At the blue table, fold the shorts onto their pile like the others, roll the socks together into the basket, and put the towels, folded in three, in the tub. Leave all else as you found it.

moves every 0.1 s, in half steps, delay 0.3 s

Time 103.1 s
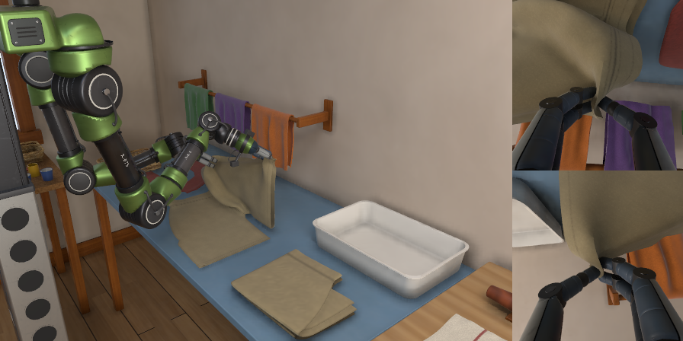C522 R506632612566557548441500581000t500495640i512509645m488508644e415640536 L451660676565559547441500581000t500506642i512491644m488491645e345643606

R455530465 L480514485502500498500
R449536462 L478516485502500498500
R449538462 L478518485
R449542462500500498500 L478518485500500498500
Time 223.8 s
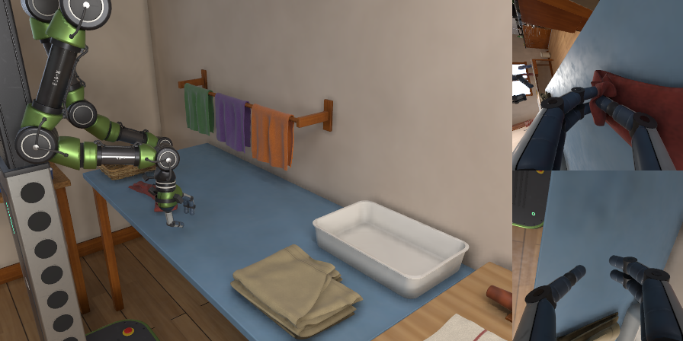C522 R437670578527585544543448574034t500474646i512525646m488525646e352589537 L403693655508561421494579561000t500506641i512493645m488494644e338598649

hold
L498498500t500482490
L498496500t500488494i500511495m500510495
L497494504t500502501i500499500m500498500
L499492508t500511504i500492502m500491502
L498490514t500517504i500486502m500485502
L497488520t500513504i500490502m500490502
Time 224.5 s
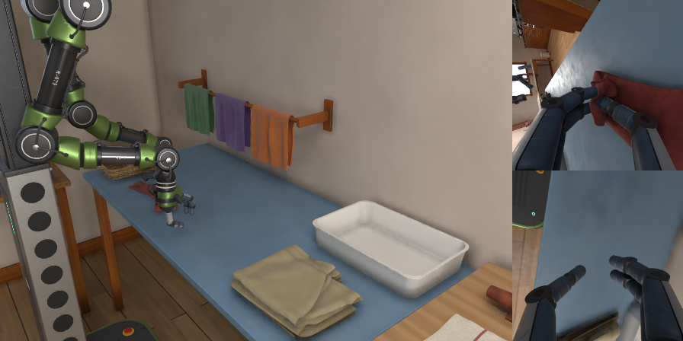C522 R437670578527585544543448574034t500474646i512525646m488525646e352589537 L403693655508561421494579561000t500506641i512492645m488494644e338598648

L497484524t500512501i500489500m500489501
L496482526502500500500t500504500i500496500m500496500
L498476514514500502500t500506500i500493500m500493500
L498472502528498504500t500503500i500496500m500496500
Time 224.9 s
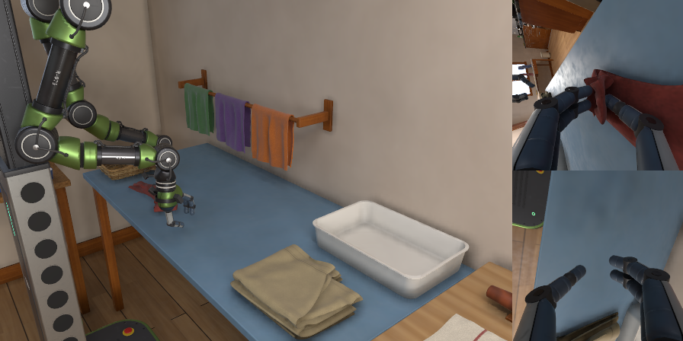C522 R437670578527585544543448574034t500474646i512525646m488525646e352589537 L402691657508561421494579561021t500520646i512481647m488482646e338598649

L500470488538498505500t500506500i500493500m500493500
L500472484540498506500t500504500i500496500m500496500
L501478482540498506500t500506500i500494500m500494500
L501486482540498506500
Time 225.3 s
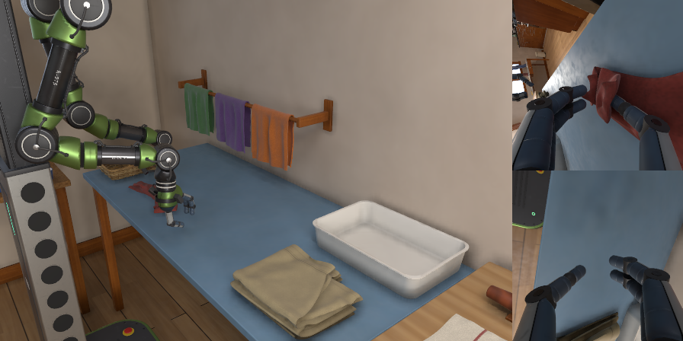C522 R437670578527585544543448574034t500474646i512525646m488525646e352589537 L402687660508569428492573568034t500526646i512475647m488475646e333599645

L503492480540496506500t500506500i500494500m500494500
L505496479540496506500t500504500i500496500m500496500
L504500474540498506500t500506500i500494500m500494500
L504502472540498506500t500504500i500496500m500496500
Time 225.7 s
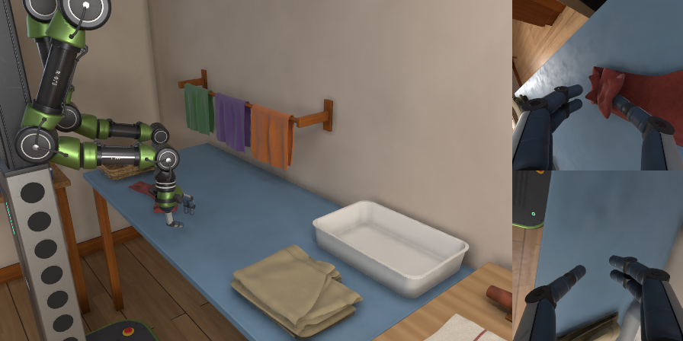C522 R437670578527585544543448574034t500474646i512525646m488525646e352589537 L402684657506585447489553584045t500532646i512469647m488469647e326599641

L504504472540498506500t500504500i500496500m500496500
L506506475540498504500
L506508475540498506500
L506510475540498506500
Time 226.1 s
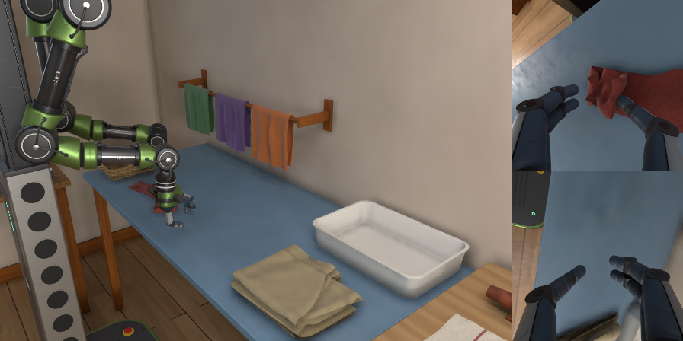C522 R437670578527585544543448574034t500474646i512525646m488525646e352589537 L403685654503595469486531594056t500538646i512464647m488464646e323599641

L506510473540498506500
L504512472540498506500
L503510476534498505500
L503508482526498504500
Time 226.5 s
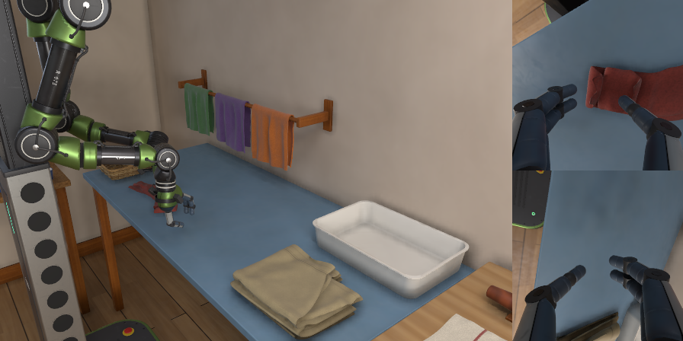C522 R437670578527585544543448574034t500474646i512525646m488525646e352589537 L404686650500600493484507598060t500539645i512462647m488462646e327599642

L502504488
L501502494506500501500
hold
hold
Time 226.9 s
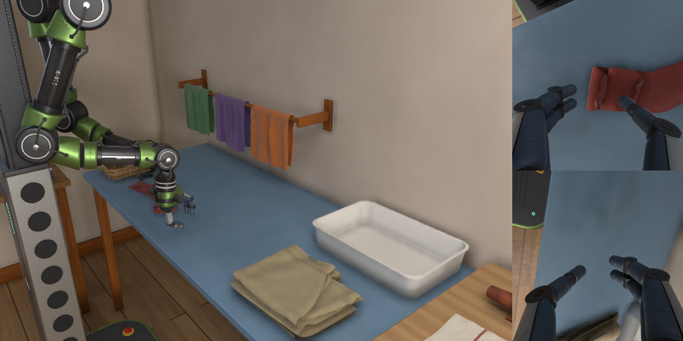C522 R437670578527585544543448574034t500474646i512525646m488525646e352589537 L405688647498599512483487598060t500539645i512462647m488462646e333599640

hold
L497506504498500500500t500495500i500505500m500505500
L499512510494500499500
L500522514492502499500t500495500i500505500m500505500
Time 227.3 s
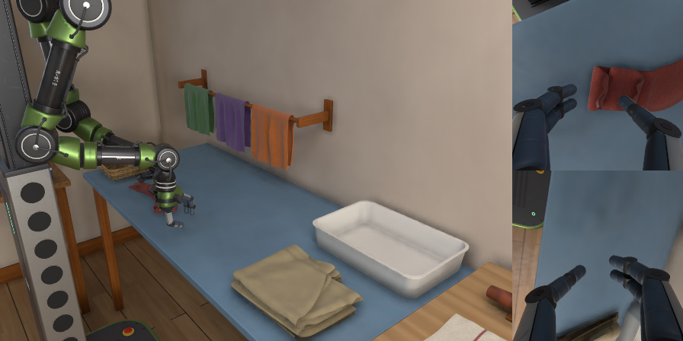C522 R437670578527585544543448574034t500474646i512525646m488525646e352589537 L405688646497599514483486598060t500539645i512462647m488462646e334599640

L502528514490502499500t500497500
L501530510490502497500t500489498i500508499m500508499
L499530508492502497500t500496500i500503500m500503500
L497524504t500501500i500501500m500500501
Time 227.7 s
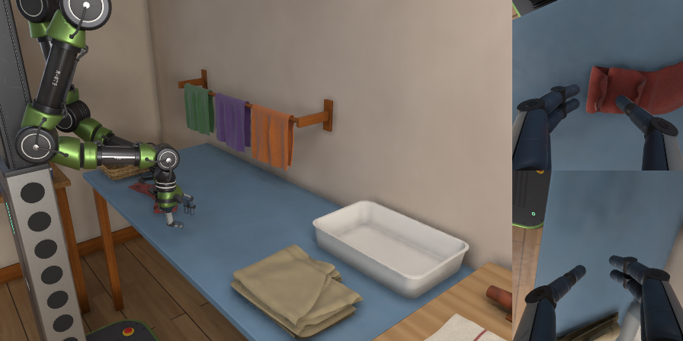C522 R437670578527585544543448574034t500474646i512525646m488525646e352589537 L405691648498600510484490598050t500534646i512467647m488467647e334599640

L498520502t500501501i500500501m500500501
Lt500502500
L497510504t500499500i500502500m500502500
L497510508t500496500i500503500m500503500
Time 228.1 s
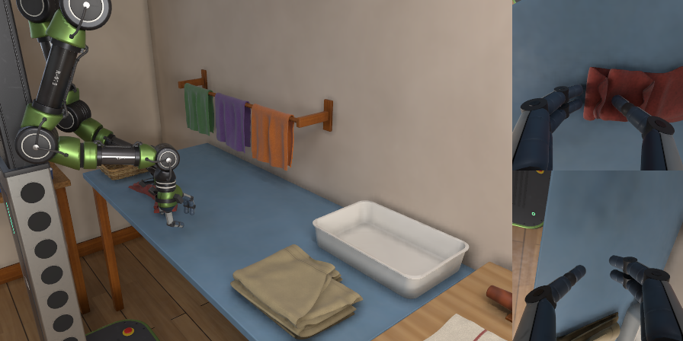C522 R437670578527585544543448574034t500474646i512525646m488525646e352589537 L405695649499600506484494599042t500530645i512471646m488471646e335599640

L497510510502500502500t500490498i500507499m500507499
L497510510t500482495i500514497m500514497
L497510510504500501500t500479493i500517496m500517496
L497508508t500479492i500518495m500518495
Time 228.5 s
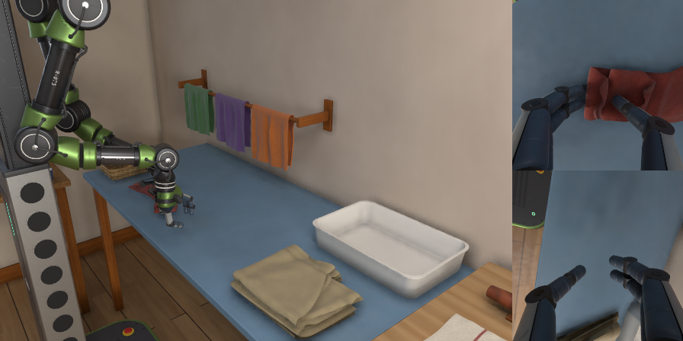C522 R436670577527585544543448574034t500474646i512525646m488525646e352589537 L405696649499600506484494599038t500527645i512472646m488472646e335599640

L497504506504500501500t500488496i500512497m500512497
L497500506t500498501i500504500m500505500
L497500506t500504504i500499502m500499502
L497500506504500501500t500502503i500501501m500501501
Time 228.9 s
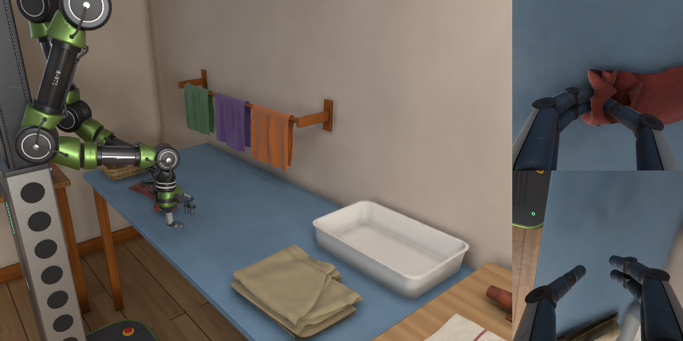C522 R437670578527585544543448574034t500474646i512525646m488525646e352589537 L405697651499600508484492598003t500508638i512488643m488488643e335599640

L497502508t500499501i500503500m500503500
L497504508504500501500t500494499i500507498m500507498
L497504508504500501500t500495499
Lt500497500i500505499m500505499
